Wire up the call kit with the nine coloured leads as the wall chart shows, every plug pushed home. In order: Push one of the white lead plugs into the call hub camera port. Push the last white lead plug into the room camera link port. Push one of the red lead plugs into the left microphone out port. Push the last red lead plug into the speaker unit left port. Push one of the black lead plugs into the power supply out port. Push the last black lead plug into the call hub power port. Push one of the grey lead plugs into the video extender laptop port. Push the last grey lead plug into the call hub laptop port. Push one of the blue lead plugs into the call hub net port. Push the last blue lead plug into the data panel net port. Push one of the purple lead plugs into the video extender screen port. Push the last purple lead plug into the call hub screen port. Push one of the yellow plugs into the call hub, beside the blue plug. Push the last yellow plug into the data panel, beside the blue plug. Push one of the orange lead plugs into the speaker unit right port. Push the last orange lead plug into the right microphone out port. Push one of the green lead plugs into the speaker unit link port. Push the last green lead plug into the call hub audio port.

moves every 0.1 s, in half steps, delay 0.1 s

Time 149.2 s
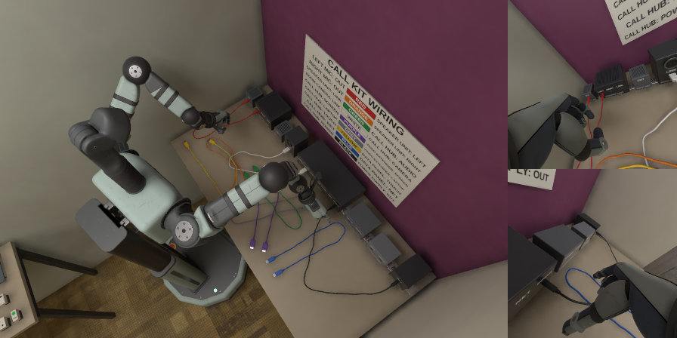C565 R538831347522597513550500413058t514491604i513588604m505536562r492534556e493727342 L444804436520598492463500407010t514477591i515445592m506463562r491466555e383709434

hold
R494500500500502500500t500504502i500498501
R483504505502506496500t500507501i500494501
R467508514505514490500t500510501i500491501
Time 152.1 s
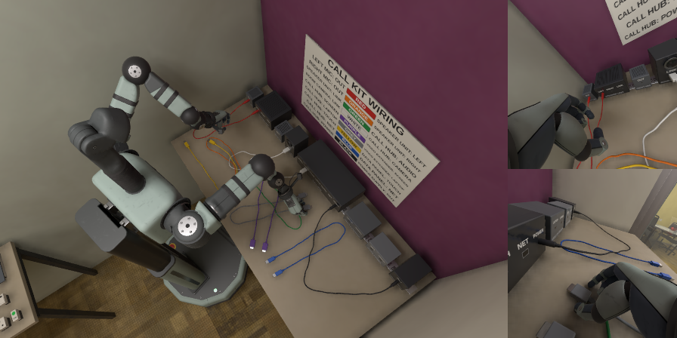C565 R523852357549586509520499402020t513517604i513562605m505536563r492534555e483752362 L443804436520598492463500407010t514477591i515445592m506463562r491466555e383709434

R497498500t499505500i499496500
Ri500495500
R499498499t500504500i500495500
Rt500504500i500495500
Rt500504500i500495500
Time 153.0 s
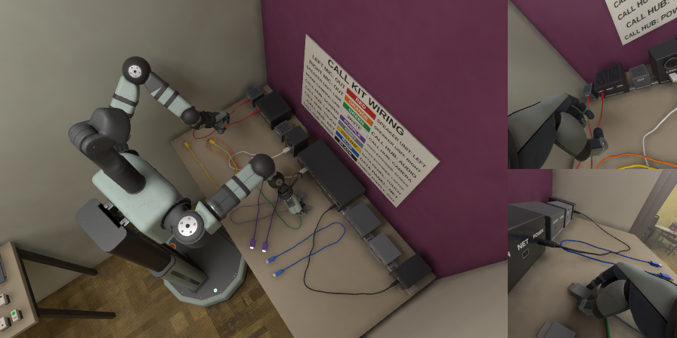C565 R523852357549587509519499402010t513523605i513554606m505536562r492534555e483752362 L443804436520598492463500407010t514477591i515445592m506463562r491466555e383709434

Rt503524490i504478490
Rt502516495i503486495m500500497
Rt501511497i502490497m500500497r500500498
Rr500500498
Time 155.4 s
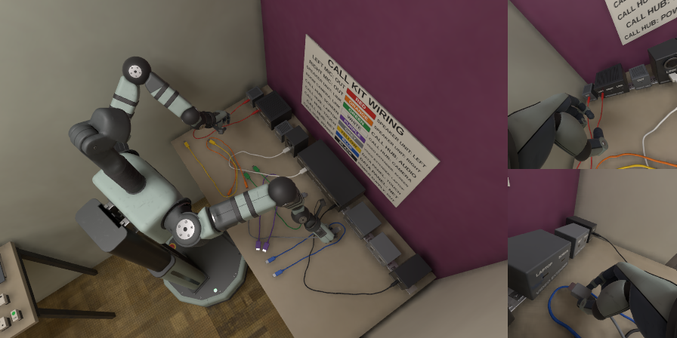C565 R549843328543587525550501413008t513524604i513553605m505538553r491536547e499737335 L444804436520598492463500407010t514477591i515445592m506463562r491466555e383709434

hold
hold
hold
hold
R505498506
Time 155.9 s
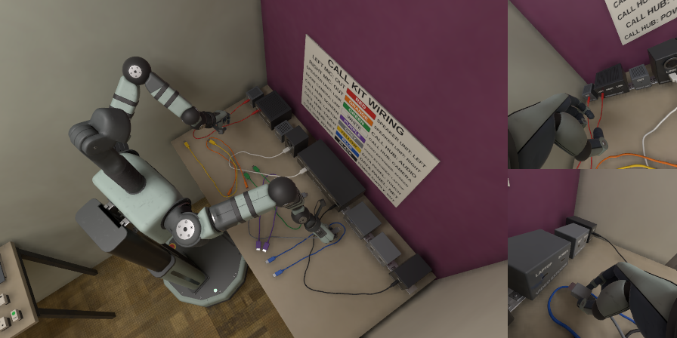C565 R549843328543587525550501413008t513524604i513553605m505538553r491536547e499737334 L444804436520598492463500407010t514477591i515445592m506463562r491466555e383709434

R515498514499498501500
R524500518497498503500
R529500520498498504500
R523498517498498504500
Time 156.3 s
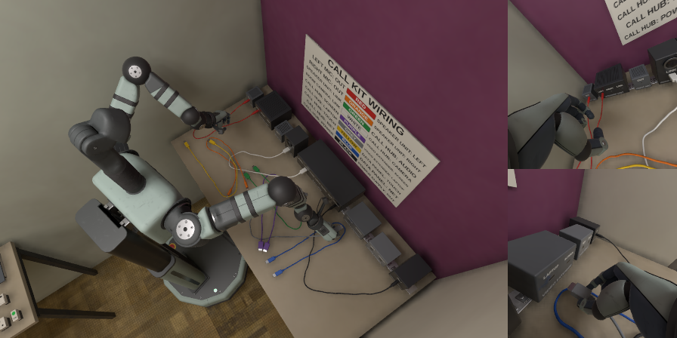C565 R552843331542587525550500414008t513524604i513553605m505538553r491536547e498738336 L444804436520598492463500407010t514477591i515445592m506463562r491466555e383709434

R513496512
R505498506
hold
hold
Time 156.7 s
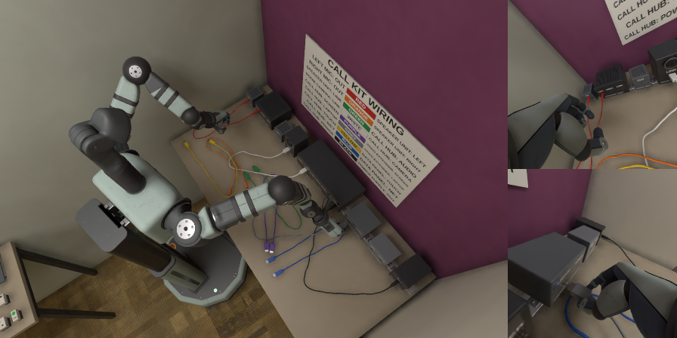C565 R556843333540588524551500414008t513524604i513553605m505538553r491536547e498739336 L444804436520598492463500407010t514477591i515445592m506463562r491466555e383709434

hold
R501498501
R507498505
R509498508
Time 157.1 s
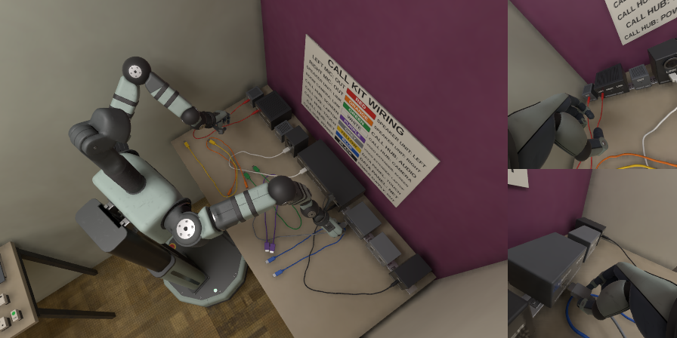C565 R557843334540588524551500414008t513524604i513553605m505538553r491536547e498740336 L444804436520598492463500407010t514477591i515445592m506463562r491466555e383709434

R509498508500502500500
R509498508
R508498509
R507496507t502514496i502488496
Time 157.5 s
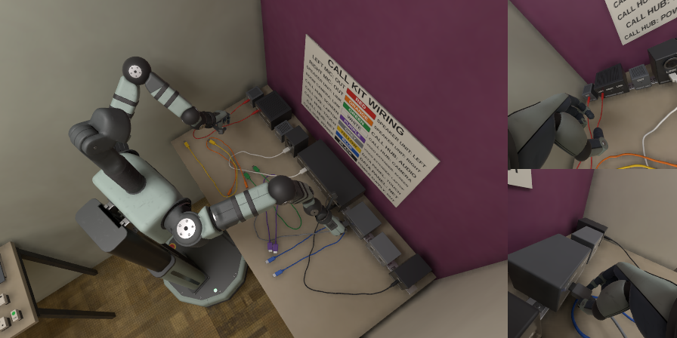C565 R559844335540588524550500413008t512524604i513553605m505538553r491536547e498741337 L444804436520598492463500407010t514477591i515445592m506463562r491466555e383709434

Rt503516495i502485495
Rt504519493i503482493
Rt505521492i504480492
Rt505524491i504477491
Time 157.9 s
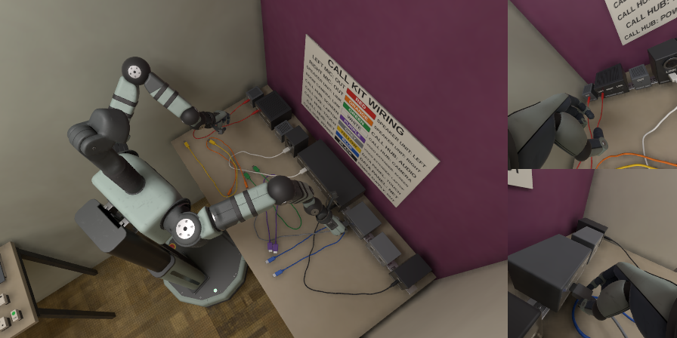C565 R560844335540589523550500413007t512525604i513553605m505538553r491536547e498741338 L443804436520598492463500407010t514477591i515445592m506463562r491466555e383709434

Rt505526489i504475488
hold
hold
R498496504t506525489
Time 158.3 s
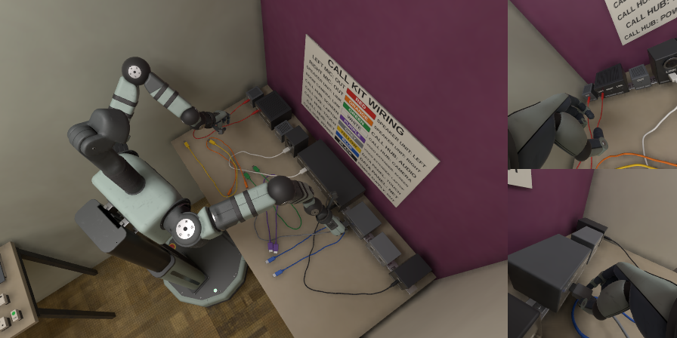C565 R560844335540589523550500413007t511526604i514553605m505538553r491536547e498741338 L443804436520598492463500407010t514477591i515445592m506463562r491466555e383709434

R492496500
R488498495
R485498492
R488496492t502518494i502481493
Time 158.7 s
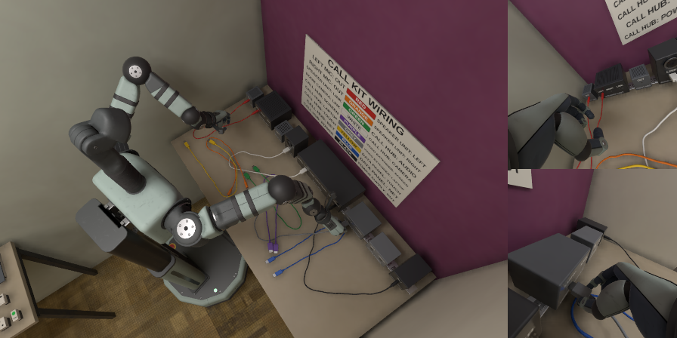C565 R558844335540588524550500413007t514526604i514553605m505538553r491536547e498741337 L444804436520598492463500407010t514477591i515445592m506463562r491466555e383709434

Rt501510497i500489496
hold
hold
hold
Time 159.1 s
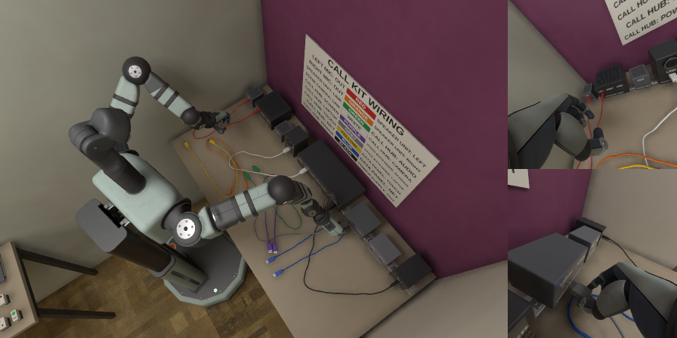C565 R557843334541588524550500413008t514525604i513553605m505538553r491536547e498740337 L444804436520598492463500407010t514477591i515445592m506463562r491466555e383709434

hold
R501500499500492497500
R504500499500488497500
R506500500500490500500
R508500503500494500500
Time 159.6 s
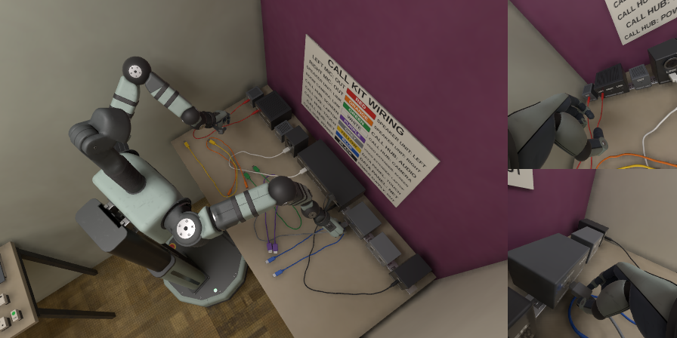C565 R558844334540588526554500416008t514525604i513553605m505538553r491536547e499740336 L444804436520598492463500407010t514477591i515445592m506463562r491466555e383709434

R508498506500496500500
R507498507
R505496506t501513496i502487496
R504496507t503515495i503484495
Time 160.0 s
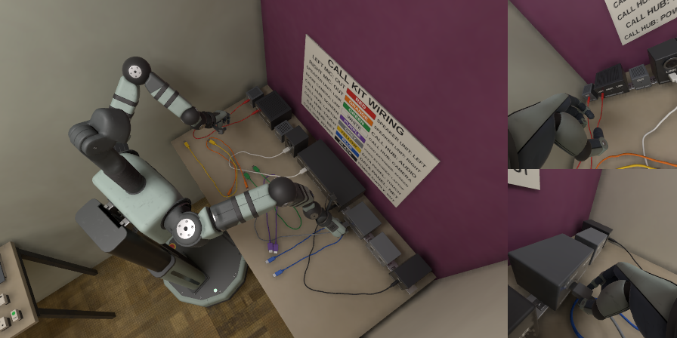C565 R560844334539588526557500418008t513525604i513554605m505538553r491536547e499741336 L443804436520598492463500407010t514477591i515445592m506463562r491466555e383709434

Rt503518494i503481493
Rt504520493i504479492
Rt504522491i504476490
Rt505525490i505474488
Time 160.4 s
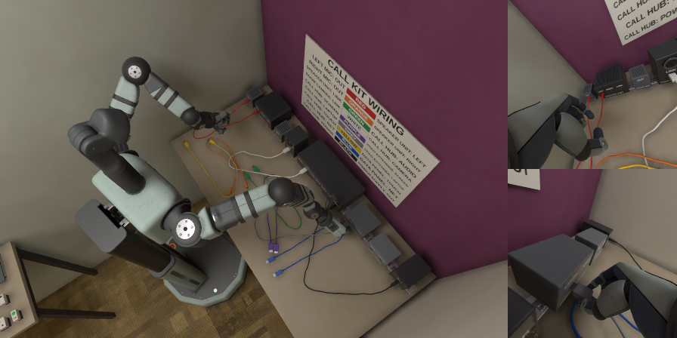C565 R560844334539588526556500417007t512526604i513554605m505538553r491536547e499741336 L443804436520598492463500407010t514477591i515445592m506463562r491466555e383709434

hold
hold
R497498505
R491498502
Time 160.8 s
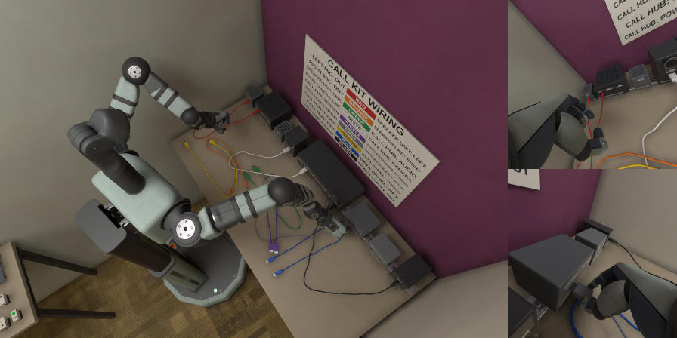C565 R560844334539588526556500417007t512526604i513553605m505538553r491536547e499741336 L443804436520598492463500407010t514477591i515445592m506463562r491466555e383709434

R480496496
R474496489t504522491i504477490
R478498487t502514495i502485495
R486498491t502510497i501489497
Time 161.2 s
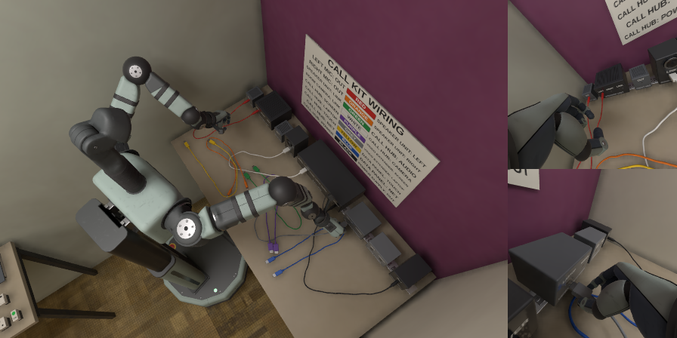C565 R557844334539588527557500418007t513526604i513553605m505538553r491536547e499739336 L444804436520598492463500407010t514477591i515445592m506463562r491466555e383709434

R493496495
hold
R497498500i502488496
hold
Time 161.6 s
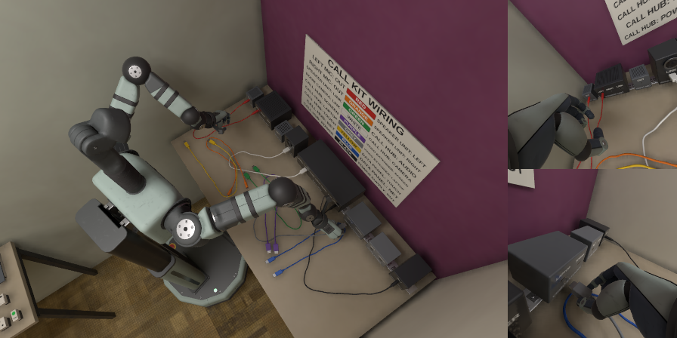C565 R556844333539588527557500418008t514525604i513554605m505538553r491536547e499739335 L444804436520598492463500407010t514477591i515445592m506463562r491466555e383709434

hold
R504496504503498495500
R509494510506496492500t500511497
R512494511503496495500
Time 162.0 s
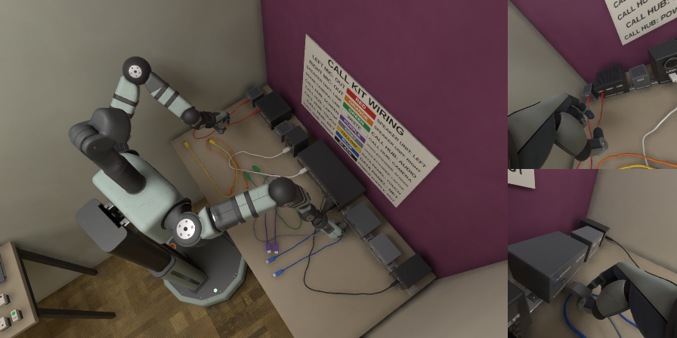C565 R556844333540587528557500418008t515525604i513553605m505538553r491536547e499739335 L444804436520598492463500407010t514477591i515445592m506463562r491466555e383709434

R512494511502498496500
R511496509
R508498509
Rt500513496i502487496
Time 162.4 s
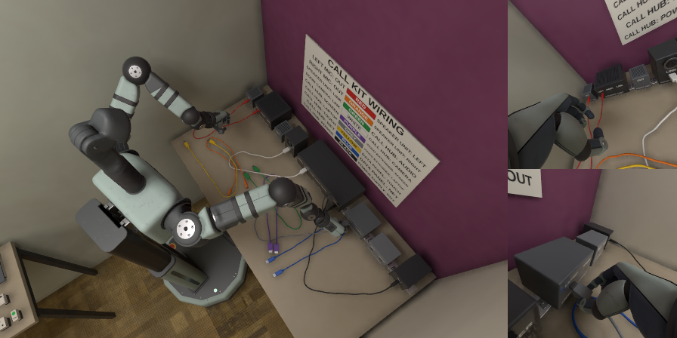C565 R559843335542585530559500419008t513525604i513553605m505538553r491536547e499740335 L444804436520598492463500407010t514477591i515445592m506463562r491466555e383709434

R504496507t502516495i503484495
Rt503518494i503482493
Rt504521493i504479492
Rt504523491i504477490
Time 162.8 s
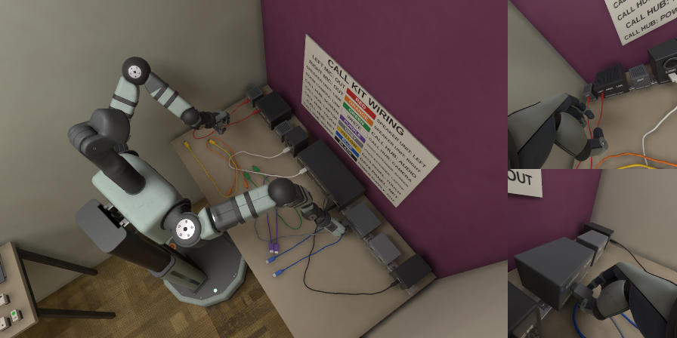C565 R560843335542586530558500419007t511525604i513553605m505538553r491536547e499741336 L443804436520598492463500407010t514477591i515445592m506463562r491466555e383709434

Rt504525489i504474488
hold
Rt505524490
R502496509
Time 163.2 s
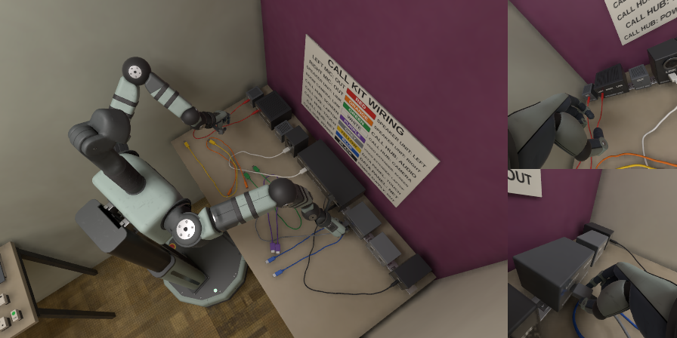C565 R560844335542586530558500419006t511527604i515554605m505538553r491536547e499741336 L444804435520598492463500407010t514477591i515445592m506463562r491466555e383709434

R504496510
R505496512
hold
hold
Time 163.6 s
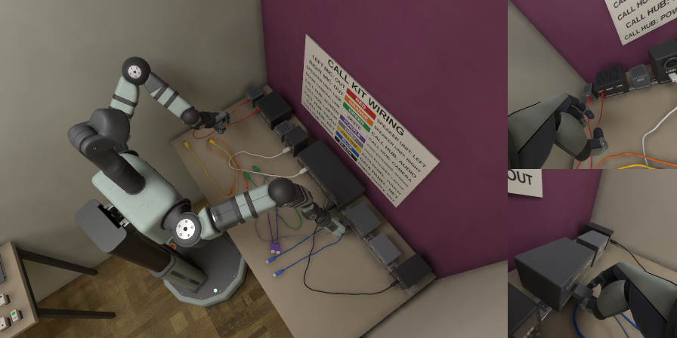C565 R560843335542586530558499419006t511527604i514554605m505538553r491536547e499741336 L443804436520598492463500407010t514477591i515445592m506463562r491466555e383709434

Rt507525489i504473487
R506496513t508529486i506469484
R508496515t508530485i506469483
R510496518
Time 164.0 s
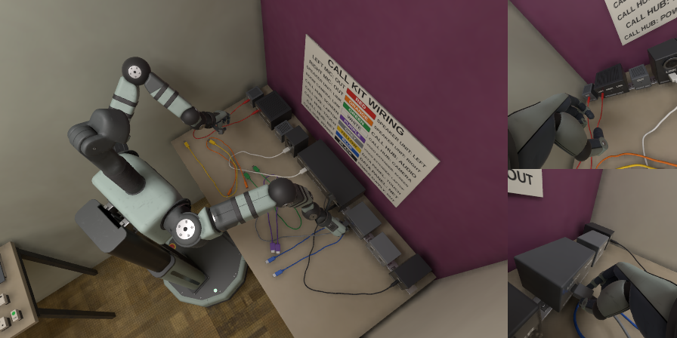C565 R560844336542586529558499419006t511527604i513554605m505538553r491536547e499741336 L443804436520598492463500407010t514477591i515445592m506463562r491466555e383709434

R512496519
R514496522i507469484
R517494525
R516496524
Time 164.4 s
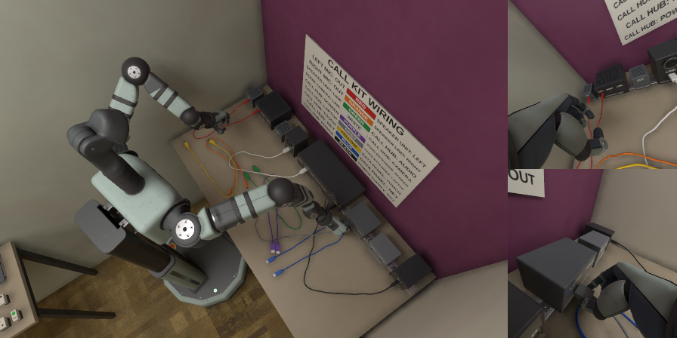C565 R561843337542586529558499419006t511527603i513554605m505538553r491536547e499742336 L443804435520598492463500407010t514477591i515445592m506463562r491466555e383709434

R516494524t506529485i507468483
R516494524
R516496524503496497500
hold
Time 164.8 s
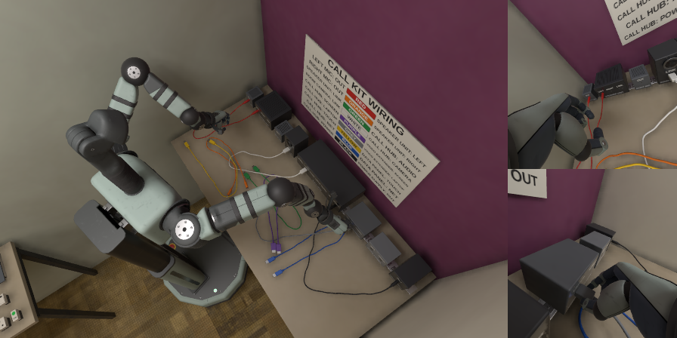C565 R562843337542586529558499418006t509527603i513554605m505538553r491536547e498742337 L443804435520598492463500407010t514477591i515445592m506463562r491466555e383709434

hold
R507494517501498499500t506521492i505476490
R503494513501498501500t502506498i501492498
R501494510501496501500t500499500i500499500
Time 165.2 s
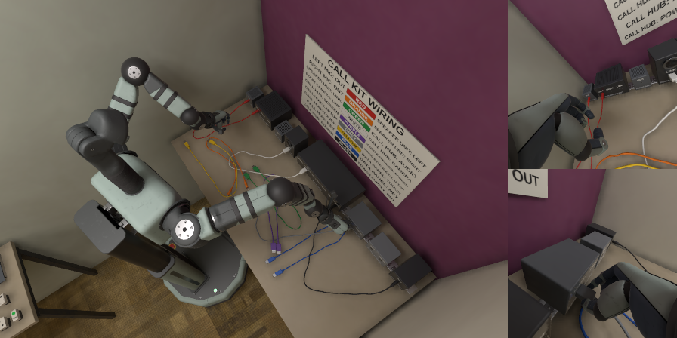C565 R562843337541587528558499418006t508527603i512555605m505538553r491536547e498742337 L443804435520598492463500407010t514477591i515445592m506463562r491466555e383709434

R498492507500496500500i500499500
R496494504499498501500t501498500i501499499
R494494502497500503500
R493492501498500504500t500496500i500500499
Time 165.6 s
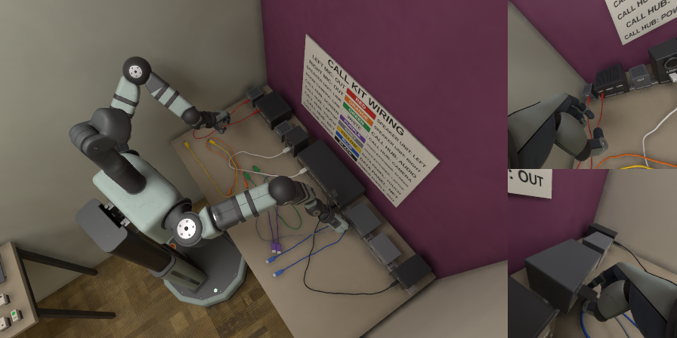C565 R562843338539588528559500419009t508526603i512559606m505538553r491536547e498741337 L444804436520598492463500407010t514477591i515445592m506463562r491466555e383709434

R492488499t500496500i500501499
R486480494499500501500
R478472487t501495501i500501500m500499502r500499502
R461462486500502500500t503495501i501503500m500500505r500499504
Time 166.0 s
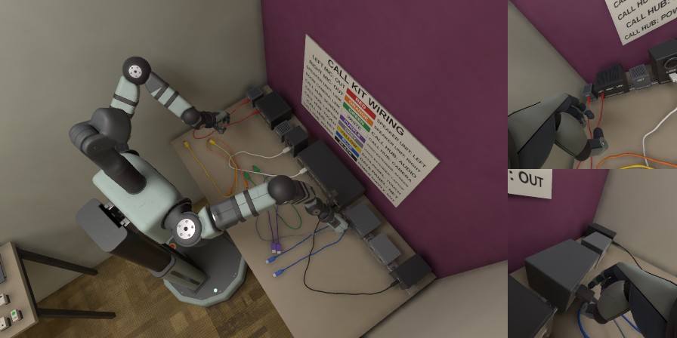C565 R561841338537589527559500419014t508522603i512560605m505538553r491536547e498738336 L444804436520598492463500407010t514477591i515445592m506463562r491466555e383709434

R441456491503504497500t503495502i500502501m500500505r500499504
R424456514503510495500t503497501m500500505r501499505
R412464543505516493500m500500505r501499504
R407476567504520496500r500499504
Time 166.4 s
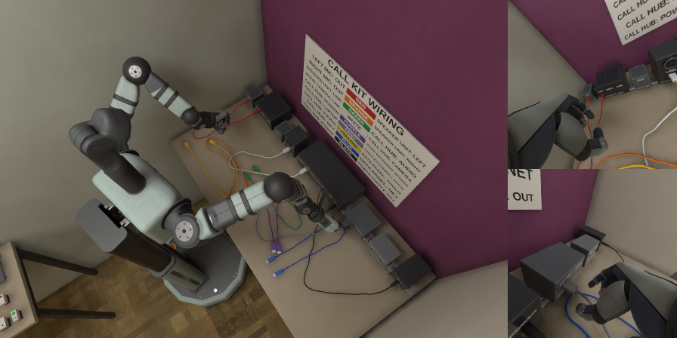C565 R550832337540588527556500417020t511517604i512563605m505537558r491535552e496728336 L444804435520598492463500407010t514477591i515445592m506463562r491466555e383709434

R403490578503522497500t501500500m500500502
R405506582501522499500m500500501r500500501
R407520580500520500500m500500501
R412532576499520501500
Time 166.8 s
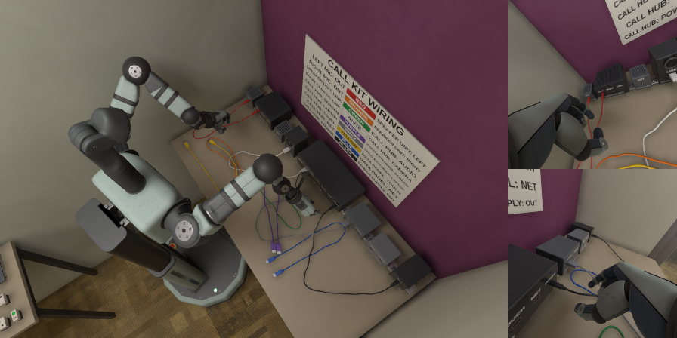C565 R530830353546586523543501410020t512517604i512562606m505537561r491534555e488728351 L443804436520598492463500407010t514477591i515445592m506463562r491466555e383709434

R421536568500518500500
R440532550501514501500
R461522532501510501500
R481510514
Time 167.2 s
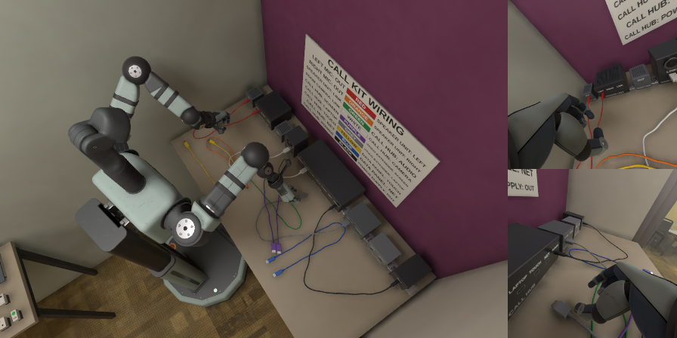C565 R514837368549586517530501405020t512517604i512562606m505537562r492534555e478737365 L443804436520598492463500407010t514477591i515445592m506463562r491466555e383709434

hold
R499500499
hold
hold
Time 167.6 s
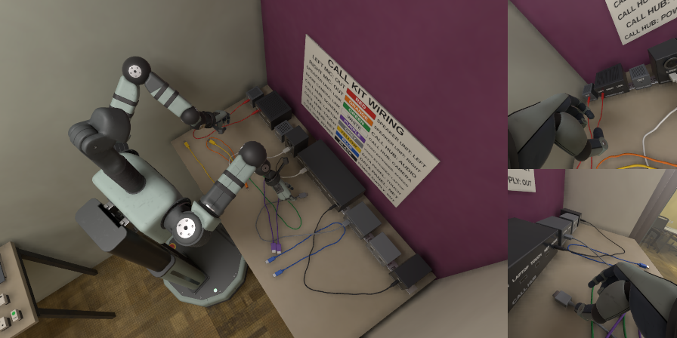C565 R512838370549586516528501404020t512517604i512562606m505537562r492534555e476739367 L443804436520598492463500407010t514477591i515445592m506463562r491466555e383709434

hold
R500498497
hold
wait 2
R511514501
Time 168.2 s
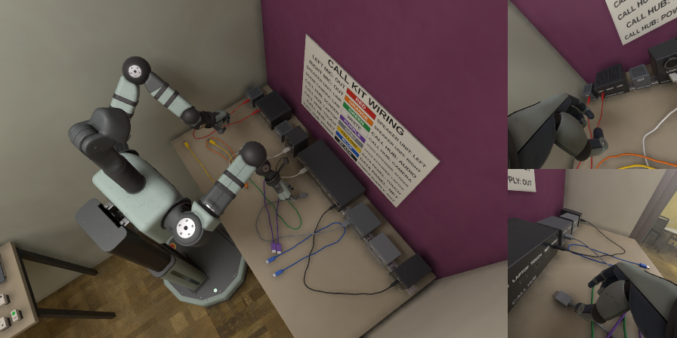C565 R512838370549586516529501404020t512517604i512562606m505537562r492534555e476739367 L443804436520598492463500407010t514477591i515445592m506463562r491466555e383709434

R525530504499500501500
R534544505496500501500
R535552506
R522546504499498501500
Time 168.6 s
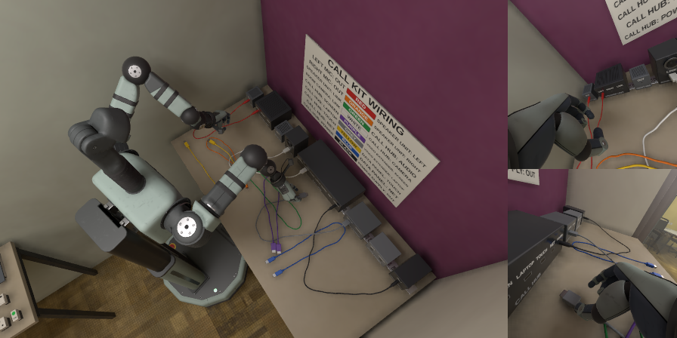C565 R518846371548587514528500404020t512517604i512562606m505537562r492534555e477746368 L443804436520598492463500407010t514477591i515445592m506463562r491466555e383709434

R507532499
R499520496
R497510497501500499500
hold
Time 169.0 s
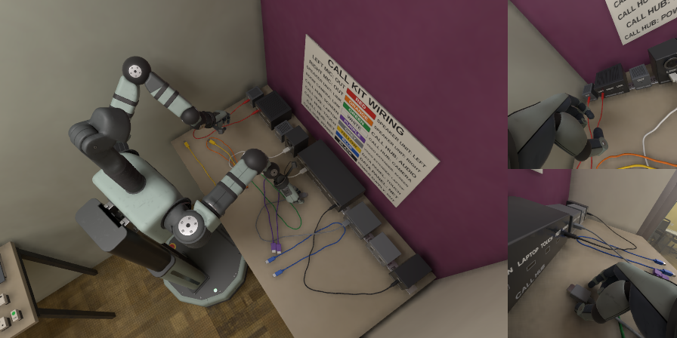C565 R520852371548587514529499404020t512517604i512562606m505537562r492534555e476754368 L443804436520598492463500407010t514477591i515445592m506463562r491466555e383709434

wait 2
Rt500503500i500496500
R499500499t500504500i500494500
Rt500504500
Rt500504500i500493499
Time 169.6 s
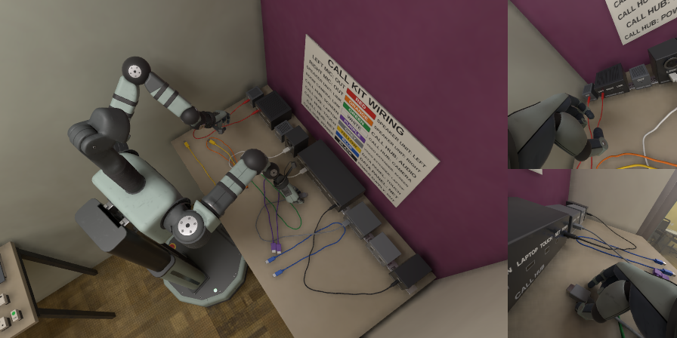C565 R520852371548587514529499404017t512519604i513561606m505537562r492534555e476754368 L443804436520598492463500407010t514477591i515445592m506463562r491466555e383709434

R497500500t500504500i500493499
Ri500494500
Rt500504500i500496500
Rt500508498i501492498m500500499
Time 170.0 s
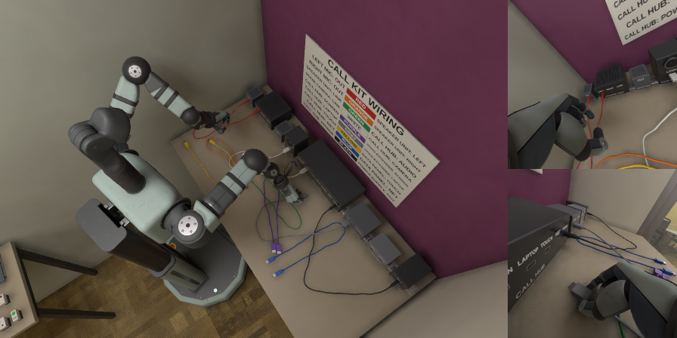C565 R520852371548587514529500404010t513522604i513554605m505537562r492534555e476754368 L443804436520598492463500407010t514477591i515445592m506463562r491466555e383709434

Rt502519494i503482493m500500497r500500498
Rt503526489i505475487
Rt502518493i503482492m500500497r500500497
Rt501510497i502490497m500500497
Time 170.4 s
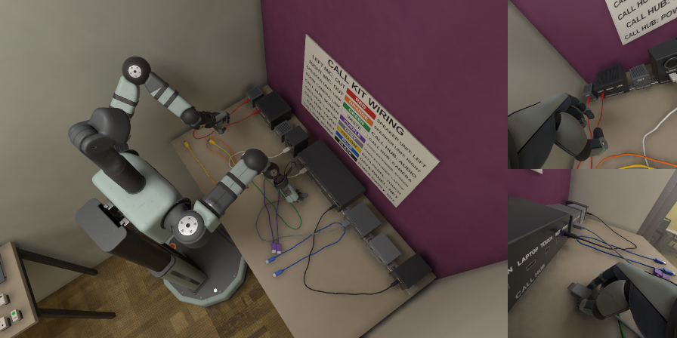C565 R520852371548587514529500404007t513525604i513552605m505537560r492534554e476754368 L443804436520598492463500407010t514477591i515445592m506463562r491466555e383709434

R499498499r500500498
R499492499m500500497r500500498
R499484499r500500498
R496466496500498500500
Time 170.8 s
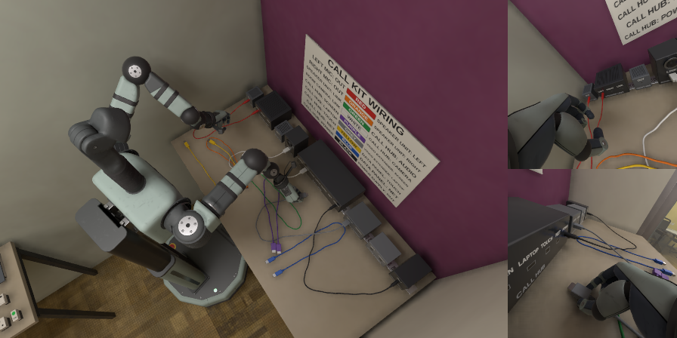C565 R520852371548587514529500404008t513524604i514553605m506537556r492534551e476753368 L443804436520598492463500407010t514477591i515445592m506463562r491466555e383709434

R491450492500492500500m500500498r500500498
R481444485500482500500
R473450481500474500500
R481476488501476499500m500501498r500501498
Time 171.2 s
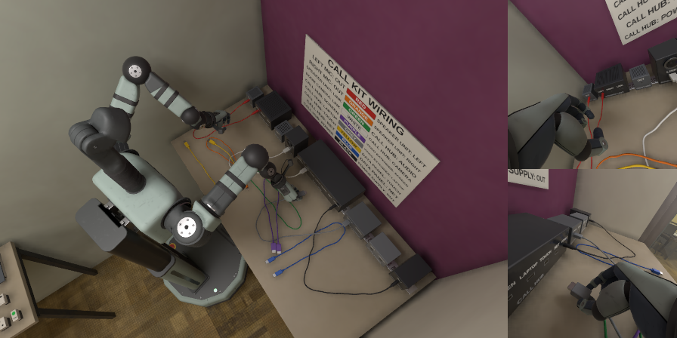C565 R517841369546587519538500408008t513524604i514553605m506537554r492534549e478743366 L443804436520598492463500407010t514477591i515445592m506463562r491466555e383709434

R496500498501482499500
R514514509500490500500
R523516514
R519510512r500501500
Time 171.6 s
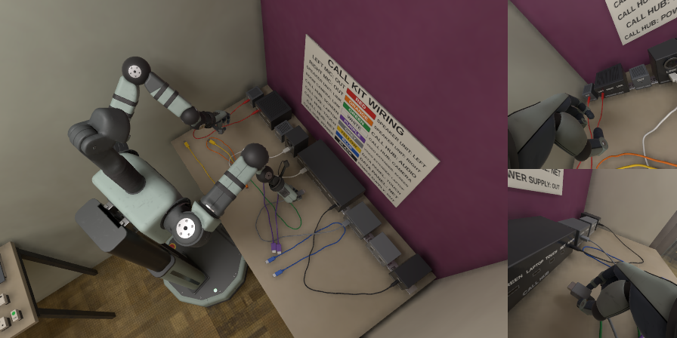C565 R517842370544587525549500413009t513524604i514553605m506538552r492535547e478740366 L443804436520598492463500407010t514477591i515445592m506463562r491466555e383709434

R511502506
R504498502
R499498499500498500500
hold
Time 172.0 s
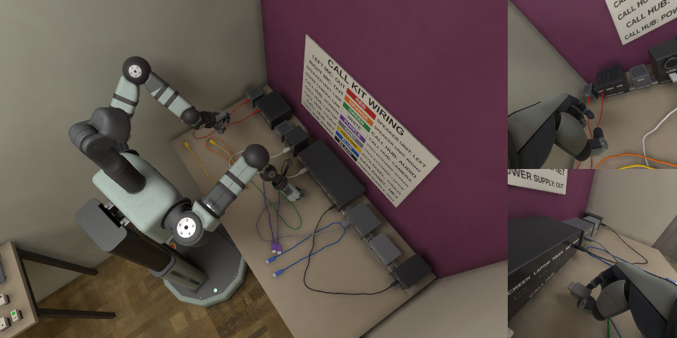C565 R520843371544587524549500413009t513524604i514553605m506538552r492536547e478742366 L443804436520598492463500407010t514477591i515445592m506463562r491466555e383709434

hold
R510498505499498501500
R521498511498496504500
R527498516497492505500
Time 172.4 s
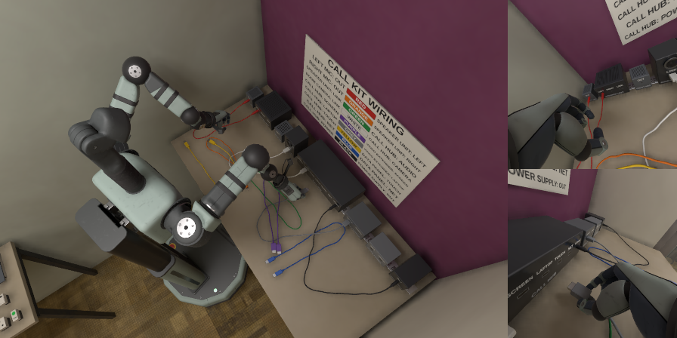C565 R521843372542587524550500413009t513524604i514553605m506538552r492536547e478741366 L443804436520598492463500407010t514477591i515445592m506463562r491466555e383709434

R533498519497492505500
R529498517498494504500
R519498512
hold
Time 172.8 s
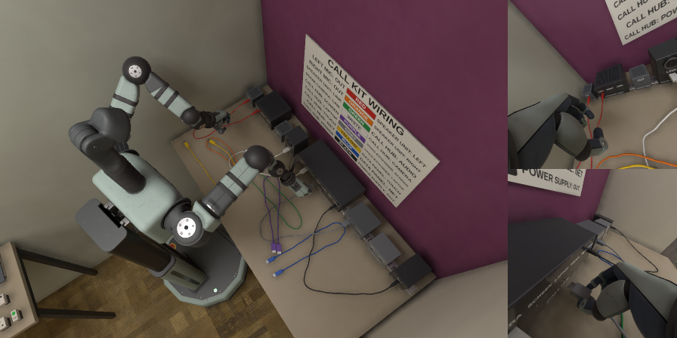C565 R528843376538589525554500416009t513524604i514553605m506538552r492536547e480742365 L443804436520598492463500407010t514477591i515445592m506463562r491466555e383709434

R500498500
R499498499
hold
R499498499
Rt503511497i501490496
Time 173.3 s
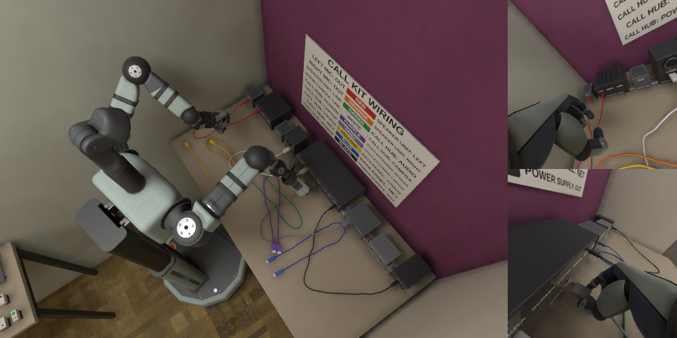C565 R528843377538589525554500416009t513524604i514553605m506538552r492536547e480742365 L443804436520598492463500407010t514477591i515445592m506463562r491466555e383709434

R499498499500502500500
R501498501500504500500
R505500503500506500500
R510500505500506500500t500511497i501490497
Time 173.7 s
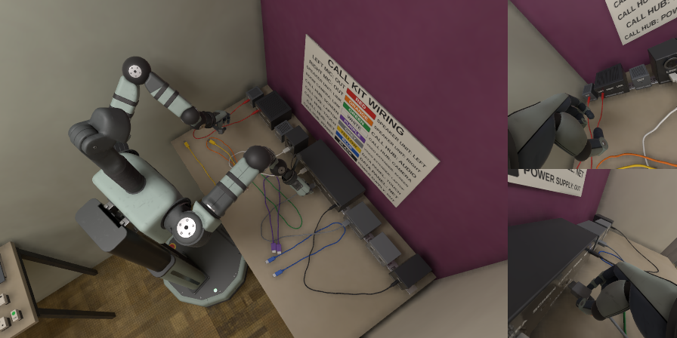C565 R529843377538589524552500415009t515524604i513552605m506538552r492536547e480742365 L443804436520598492463500407010t514477591i515445592m506463562r491466555e383709434

R511498506
R511496506
R509498508
hold
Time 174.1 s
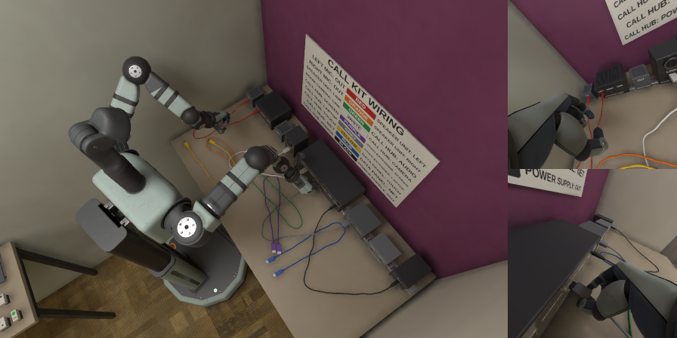C565 R531843379539589523550500414009t513524604i513553605m506538552r492536547e479744365 L443804436520598492463500407010t514477591i515445592m506463562r491466555e383709434

R505498503500500497500t502513497i502487496
R505498503t502516495i503484494
Rt503519494i503482493
Rt503521492i504479491
